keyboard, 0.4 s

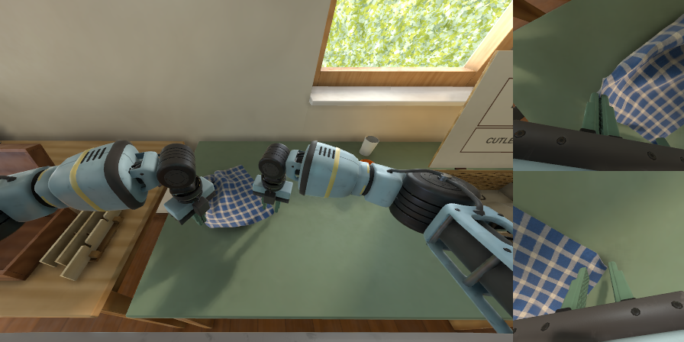R 49 499 331, 1 100 0, 95 -1 -31, 31. L -160 444 252, 0 100 -1, 59 1 81, 2. Base. Head 0 45. Camera 529, 0 70 71, 100 0 0

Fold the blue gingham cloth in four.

R> f9 w1 L> z2
